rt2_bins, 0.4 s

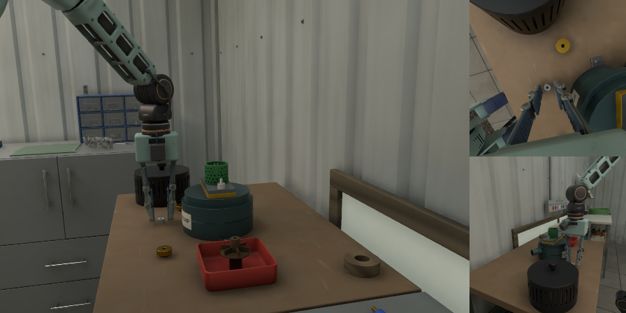R 435 248 32, 0 0 -100, 100 -2 0, 30. Camera 409 -653 326, 22 96 -19, 97 -23 -2

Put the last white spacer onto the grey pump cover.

0 128 128 124 128 128 128 199
